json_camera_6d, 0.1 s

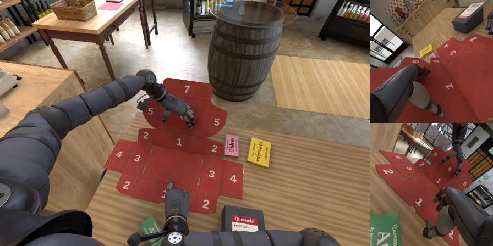R -42 273 630, -1 41 91, -3 -91 41, 31, tips 16 15 107, 16 78 107, 6 44 74, -10 40 66, -21 40 59. L -31 4 747, 2 65 76, -98 -15 15, 96, tips 15 12 123, 21 -106 124, 4 -106 125, -13 -107 122, -28 -104 102. Base. Head 20 50. Camera 1495, 0 -64 -77
{"right": {"position": [-0.042, 0.273, 0.630], "rotation": [-0.999, 0.027, -0.023, -0.034, -0.913, 0.407], "gripper": 0.031, "thumb": [0.016, 0.015, 0.107], "index": [0.016, 0.078, 0.107], "middle": [0.006, 0.044, 0.074], "ring": [-0.010, 0.040, 0.066], "little": [-0.021, 0.040, 0.059]}, "left": {"position": [-0.031, 0.004, 0.747], "rotation": [-0.210, 0.748, -0.629, -0.977, -0.146, 0.153], "gripper": 0.096, "thumb": [0.015, 0.012, 0.123], "index": [0.021, -0.106, 0.124], "middle": [0.004, -0.106, 0.125], "ring": [-0.013, -0.107, 0.122], "little": [-0.028, -0.104, 0.102]}, "base": [0.000, 0.000, 0.000], "head": [0.349, 0.872]}

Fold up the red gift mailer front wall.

{"right": {"position": [-0.042, 0.274, 0.631], "rotation": [-0.999, 0.027, -0.023, -0.034, -0.913, 0.407], "gripper": 0.031, "thumb": [0.016, 0.015, 0.107], "index": [0.016, 0.078, 0.107], "middle": [0.006, 0.044, 0.074], "ring": [-0.009, 0.040, 0.066], "little": [-0.021, 0.039, 0.059]}, "left": {"position": [-0.029, 0.002, 0.761], "rotation": [-0.209, 0.751, -0.626, -0.978, -0.146, 0.151], "gripper": 0.096, "thumb": [0.015, 0.012, 0.123], "index": [0.021, -0.106, 0.124], "middle": [0.004, -0.106, 0.125], "ring": [-0.013, -0.107, 0.122], "little": [-0.028, -0.104, 0.102]}, "base": [0.000, 0.000, 0.000], "head": [0.349, 0.872]}
